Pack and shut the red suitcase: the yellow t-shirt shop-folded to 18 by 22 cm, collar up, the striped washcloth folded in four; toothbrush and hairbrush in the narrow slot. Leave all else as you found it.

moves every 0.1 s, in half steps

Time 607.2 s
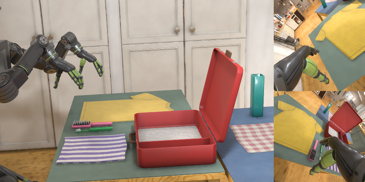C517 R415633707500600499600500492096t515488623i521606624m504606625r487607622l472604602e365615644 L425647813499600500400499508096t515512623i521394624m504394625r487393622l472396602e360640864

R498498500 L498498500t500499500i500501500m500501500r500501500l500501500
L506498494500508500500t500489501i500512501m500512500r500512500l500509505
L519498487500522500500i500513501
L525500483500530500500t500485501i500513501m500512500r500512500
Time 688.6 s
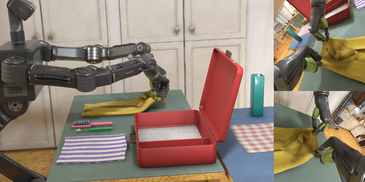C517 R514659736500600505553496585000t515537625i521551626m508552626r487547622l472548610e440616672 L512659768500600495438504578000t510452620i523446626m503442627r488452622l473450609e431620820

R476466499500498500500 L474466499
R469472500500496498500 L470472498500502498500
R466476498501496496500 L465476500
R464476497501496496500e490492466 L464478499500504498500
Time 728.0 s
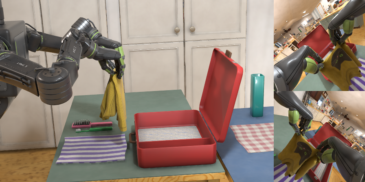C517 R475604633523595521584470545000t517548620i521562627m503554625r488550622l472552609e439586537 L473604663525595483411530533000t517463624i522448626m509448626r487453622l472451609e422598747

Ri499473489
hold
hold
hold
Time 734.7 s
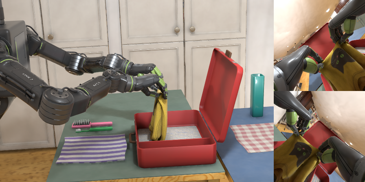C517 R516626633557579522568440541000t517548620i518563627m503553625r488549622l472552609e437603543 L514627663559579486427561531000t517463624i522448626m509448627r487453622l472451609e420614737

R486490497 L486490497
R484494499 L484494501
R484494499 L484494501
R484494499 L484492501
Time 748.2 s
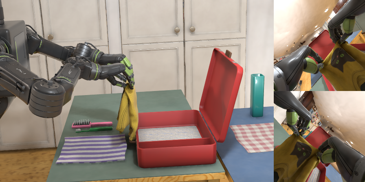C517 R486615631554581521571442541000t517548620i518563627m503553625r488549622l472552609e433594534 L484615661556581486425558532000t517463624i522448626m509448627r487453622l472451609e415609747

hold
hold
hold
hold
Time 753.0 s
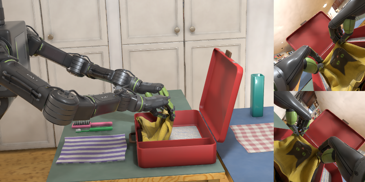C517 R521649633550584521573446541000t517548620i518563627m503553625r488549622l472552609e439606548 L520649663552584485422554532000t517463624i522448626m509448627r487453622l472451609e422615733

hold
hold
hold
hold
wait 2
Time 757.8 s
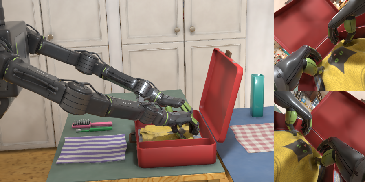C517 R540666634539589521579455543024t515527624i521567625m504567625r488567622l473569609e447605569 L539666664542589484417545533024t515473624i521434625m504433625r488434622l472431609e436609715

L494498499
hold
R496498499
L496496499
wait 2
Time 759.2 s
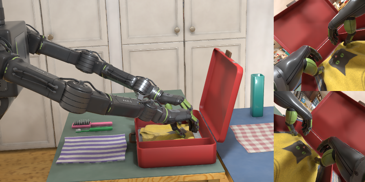C517 R540663634540589521579455543024t515527624i521567625m504567625r488567622l473569609e447604567 L538663664542589484417545533024t515473624i521434625m504433625r488434622l472431609e436608717

R498470500 L498470500
R496470499500500502500 L496468501500500502500e510470510
R495468497 L491470502499500504500e509468514
R491470494499500504500e510462490 L491470504e505472515
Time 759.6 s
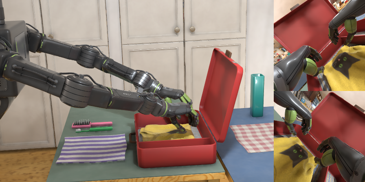C517 R539657633539590521579456543024t515527624i521567625m504567625r488567622l473569609e449598564 L538657664541590484416544532024t515473624i521434625m504433625r488434622l472431609e437603721

R489472496e510460492 L489472504500500502500e505476513
R491470496499500504500e507464493 L491470504499502504500e505474513
R491472494499498504500e506470491 L489472504499502504500e504474513
R485474491499498504500e506466489 L482474507501502504500
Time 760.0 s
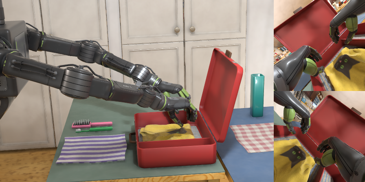C517 R538651632536591520580459544024t515527624i521567625m504567625r488567622l473569609e450591561 L536651665538591483415542533024t515473624i521434625m504433625r488434622l472431609e437598724

R478474487499498506500e500464480 L478474508501502506500
R474474487499496506500e500464480 L474476509501504506500
R476474489499494506500 L474474509501504506500
R478476489499496506500 L474474509501504506500
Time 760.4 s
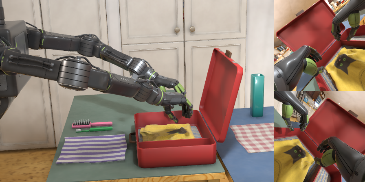C517 R533646629532593521580462546024t515527624i521567625m504567625r488567622l473569609e450583556 L531646667534593483414538535024t515473624i521434625m504433625r488434622l472431609e436592730

R476474487499496506500 L476474509501504506500
R476474487499496506500 L475476511501504506500
R476476489499496506500 L474474509501504506500
R476476487498496508500 L474474509501504506500
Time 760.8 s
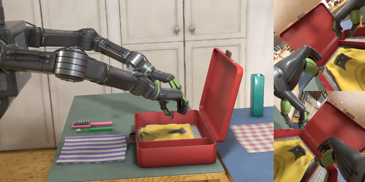C517 R529642627528594521581466548024t515527624i521567625m504567625r488567622l473569609e449575552 L526642669530594483414534538024t515473624i521434625m504433625r488434622l472431609e435585735

R476474487498496508500 L476474509501504506500
R476474487497496505500 L476476509501504506500
R476476489497496505500 L474476509501504506500
R476476489499496506500 L474476509501504506500
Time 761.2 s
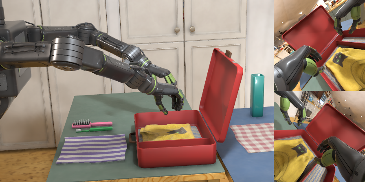C517 R524637624523595520581470551024t515527624i521567625m504567625r488567622l473569609e448566550 L521637672525595483414530540024t515473624i521434625m504433625r488434622l472431609e433580740

R478476489499496506500 L476476509499504506500
R485486493 L485484505
R493494496
hold
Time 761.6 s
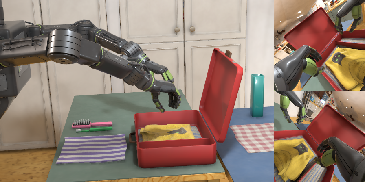C517 R521634622520596520581473552024t515527624i521567625m504567625r488567622l473569609e446560549 L518634673522596482413528542024t515473624i521434625m504433625r488434622l472431609e431577742

R498498500
hold
hold
R496498501
R495498503 L496498499
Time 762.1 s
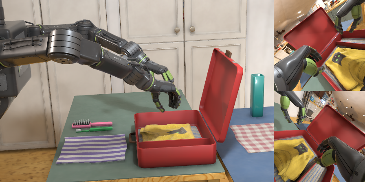C517 R521634623520596520581473553024t515527624i521567625m504567625r488567622l473569609e446560549 L518634673522596482413528542024t515473624i521434625m504433625r488434622l472431609e431577742

hold
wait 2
Lt498517500i500508500m500510499r500511498l500511499
Lt496527500i500515495m500514493r500514495l501513498
Lt496525501i500515495m500514493r500514494l503513497
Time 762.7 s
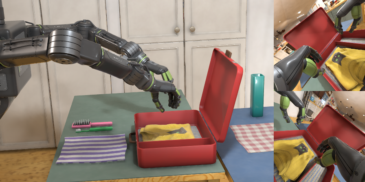C517 R521634623520596520581473552024t515527624i521567625m504567625r488567622l473569609e446560549 L518634673522596482413528542027t514480625i521437626m504438625r488439621l472436609e431577742

Lt497516500i500515494m501513492r501513493l505511496
Lt498512499i499514493m501512492r502513492l505511495
Lt498511497i499513492m501512491r502512492l504511494
Lm500511490r501511491l504510494
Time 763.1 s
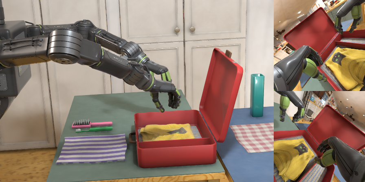C517 R521634623520596520581473552024t515527624i521567625m504567625r488567622l473569609e446560549 L518634673522596482413528542033t509507624i520460615m505457612r490459610l478454602e431577742

Li499505495m501510489r501510490l504510493
Li500503496m500509489r501510490l504509492
Li499502496m500508489r501509489l504508492
Li500502496m500505491r501506490l504507492
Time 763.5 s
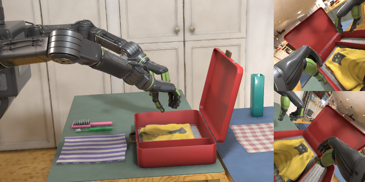C517 R521634623520596520581473552024t515527624i521567625m504567625r488567622l473569609e446560549 L518634673522596482413528542029t508511622i520465610m506468600r491470599l480464595e431577742

Li500502496m500502493l504505493
Rt499491500i500493500m500493500r500493500l500493500 Li500502496m500500495r500501494l503503494
Rt496476500i500485496m501486494r500486495l501487498 Li500502495m500500495r500500495l503501495
Rt495474500i501485495m501486493r500486495l501487497 Lt500501500i500502496m500499495r500500495l503501495
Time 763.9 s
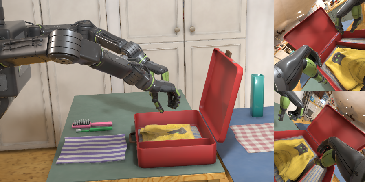C517 R521634623520596520581473552026t514519625i521560625m504560624r487561621l473563609e446560549 L518634673522596482413528542026t509510623i519468604m506471590r492475588l481470586e431577742

Rt496480500i500485494m501486492r501486494l503488496 Li500501495m500499495r500500495l503501495
Rt497486500i499486493m500487492r502487493l504489495 Li500501495m500499495r500499496l503500495
Rt498489498i498487492m500488491r502488492l505489495 Lm500499495r500499496l503500495
Rt498490497i499491493m500489490r502488491l504490494 Li500501495m500499495r499499496l503500496
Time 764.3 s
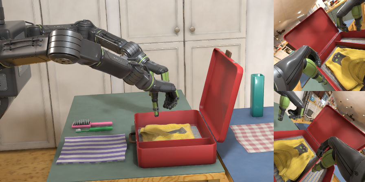C517 R521634623520596520581473552032t509494624i520541616m505543613r489543612l477547603e446560549 L518634673522596482413528542027t509512622i519469598m506470584r492474582l481471581e431577742

Ri499494495m499490490r501489491l504490493 Li500501495m500498496r499498496l502500495
Rt500497499i500496495m501490489r501490490l504491493 Li500501495m500498496r499498496l502500495
Rt500499500m500492489r501491489l504491492 Li500500495m500498496r499498496l502500495
Ri500498496m501495491r501493490l504492492 Li500500496m500498496r499498496l502499495
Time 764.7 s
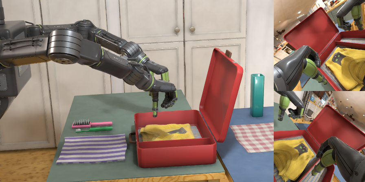C517 R521634623520596520581473552029t509489622i520534609m505530600r491530600l480536595e446560549 L518634673522596482413528542027t509511623i519470592m506468578r492472576l481471576e431577742

Ri500498496m500498494r501495492l504495493 Li500500496m500498496r500498496l502499496
Ri499498496m500500495r501498493l503497494 Li500500496m500498496r500498497l502499496
Ri499498496m500500495r500499495l503499495 Li500500496m500498497r500498497l502499496
Ri500499496m500500495r500500495l503499495e500510498 Li500499496r499498497l501499496
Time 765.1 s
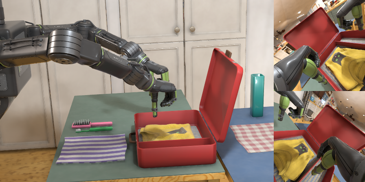C517 R521634623520596520581473552026t509489623i519532604m505529592r492525590l481530587e446560549 L518634673522596482413528542029t509511623i519470586m506465573r492470571l481470571e431577742

Ri500499496m500501495r500500495l503499495e498526489 Li500499496r499497497l501499496
Ri500499496m500501495r500501496l503499495e498536487 Li500499496r499498498l501499496
R496498499i500499496m500501496r499501496l503500495e497544485 Li500499496l501499496
Ri500499495m500501495r499501496l502500496e495548485 Li500499496l501498496
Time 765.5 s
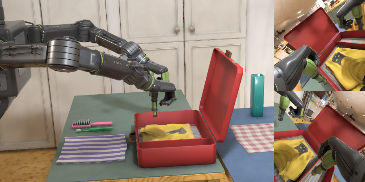C517 R521634623520596520581473552026t509488622i519531599m505530585r492525584l482529582e445567545 L518634673522596482413528542030t509511623i520469581m506464572r491467567l481468567e431576742

Rr499501496l502500496e494548489 Li500499496l501498496e503504496
Ri500500496m500502496r499501496l502500495e494550491 Li500498496l501498497e505494495
Ri500500496m500502496r500502496e495550495 Li500498496
R498498500i500500496m500502496r500502496l503501495e491552494 Li500498496
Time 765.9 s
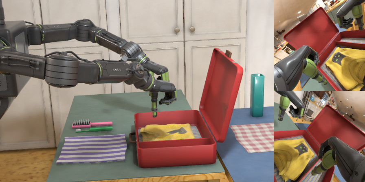C517 R521634623519596519581473552027t509488622i519530593m505531580r492527578l481529577e444578543 L518634673522596482413528542031t509511623i520467576m506464572r491467567l480466563e431576742

Ri500500495m500502495r500502496l502501495e492550498 Li500498496
Ri500500495m500502496r499502496e491554502
R498498500i500500495m500502496r499502496l502501496e491554504
Ri500500495m500502496r499502497l502501496e492552509
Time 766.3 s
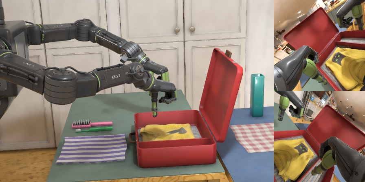C517 R521634623519596520581473552028t509488622i519530587m505534575r492529573l481530572e442589542 L518634673522596482413528542032t509511623i520465572m506464572r491467567l480466563e431576742

Ri500501496m500502498r499502497l501501496e491552513
Ri500501496m500501499r499503497l501501496e491550515
R495504505496490501500i500501496r499503497l501501496e497532516 L495504495506510501500
R489512512491478502500i500501496l501502496 L490512488509522504500
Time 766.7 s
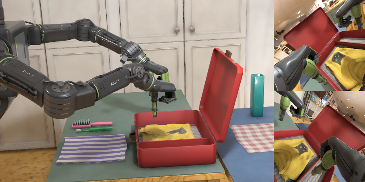C517 R521634623519596519580473553030t509488622i519531582m505536572r491531569l481531568e440599545 L518634673522596482414527543032t509511623i520465572m506464572r491467567l480466563e432575741

R489514516491472504500i500501496l501502496 L491512484511528506500
R488514518489470504500i500502496l501502497 L489514484511530506500
R488514518489470506500i500502496l501501498 L489516485511532506500
R488514518489470506500i501502496 L487516485511532506500
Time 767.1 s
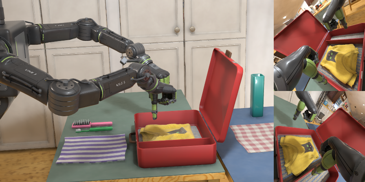C517 R518638627511598514566482573031t509488622i519533576m505536572r491533567l480534563e443598549 L516638669513598487426518564032t509511623i520465572m506464572r491467567l480466563e435575737

R486516518489468504500i501502496 L487514483511530506500
R486514518489468504500 L487516483511530506500
R489514516489470506500 L487516483513532507500
R488516518489470506500 L487516483513532507500
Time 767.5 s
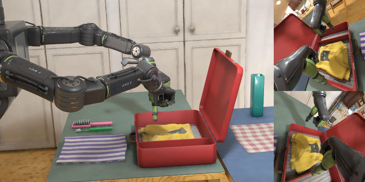C517 R516642630504600508548491587032t509488622i520535572m505536572r491533567l480534563e446597556 L513642666505600493442508581032t509511623i520465572m506464572r491467567l480466563e438580732

R486516518489470504500 L487516483511530506500
R486516518489470504500 L487516483509530506500
R489522512491480502500 L490522488507522504500
R495530505496492501500 L495528495
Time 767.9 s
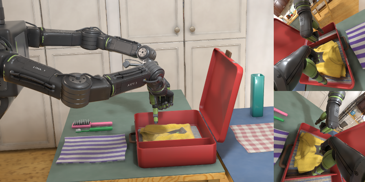C517 R513647634500600501529499596032t509488622i520535572m505536572r491533567l480534563e449597564 L511647663500600500460500592032t509511623i520465572m506464572r491467567l480466563e441584725

R498536500 L498534502e505516485
R498536500 L498536502
R498536500 L498536500
R498534500 L498536500
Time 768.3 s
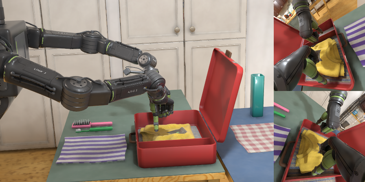C517 R513654633500600500528500596032t509488622i520535572m505536572r491533567l480534563e448601566 L511654663500600500461500592032t509511623i520465572m506464572r491467567l480466563e441588723

R496524499 L498524500
hold
R498498500
hold
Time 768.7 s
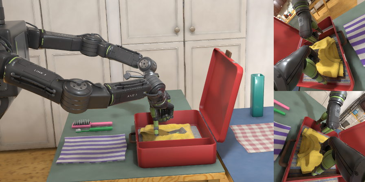C517 R513658633500600500529500596032t509488622i520535572m505536572r491533567l480534563e448603567 L511659663500600500461500592032t509511623i520465572m506464572r491467567l480466563e441590722

hold
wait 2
R498498500 L500498502
hold
hold
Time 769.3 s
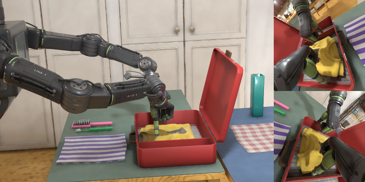C517 R513658633500600500529500596032t509488622i520535572m505536572r491533567l480534563e448602567 L511659663500600500460500592032t509511623i520465572m506464572r491467567l480466563e441590722

R498504500 L496504499
R498512500 L496512499
R496516499 L498516500
R496516499 L498516500
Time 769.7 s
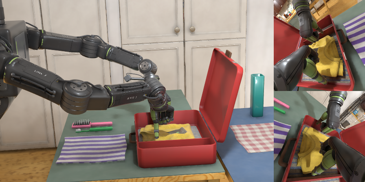C517 R513661633500600500528500596032t509488622i520535572m505536572r491533567l480534563e447604567 L511661663500600500460500592032t509511623i520465572m506464572r491467567l480466563e441591721

R496514499 L496516497
R498514500 L496514497
R498514500 L496514499
R496516499 L496516501
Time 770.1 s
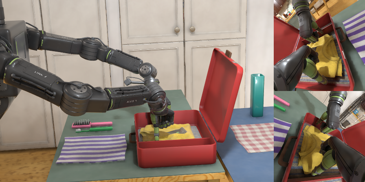C517 R513665633500600500528500596032t509488622i520535572m505536572r491533567l480534563e447605569 L511665663500600500461500592032t509511623i520465572m506464572r491467567l480466563e440594720

R496516501 L496516499
R496514501 L498516500
R498514500e502500509 L498514500
R498514498 L496516499
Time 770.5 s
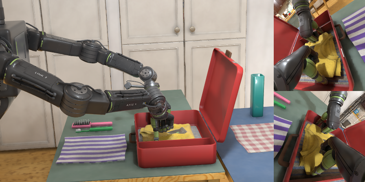C517 R513669633500600500528500596032t509488622i520535572m505536572r491533567l480534563e446607570 L511669663500600500461500592032t509511623i520465572m506464572r491467567l480466563e440596718

R496514499 L496516499
R496514501 L496514499
hold
R498500500
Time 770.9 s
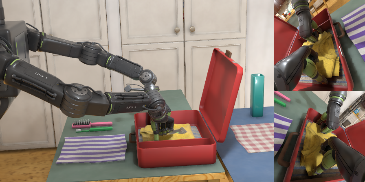C517 R513672633500600500528500596032t509488622i520535572m505536572r491533567l480534563e446608571 L511672663500600500461500592032t509511623i520465572m506464572r491467567l480466563e440599717

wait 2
Rt502511502
Rt504521503
Rt504521503
Rt502510502
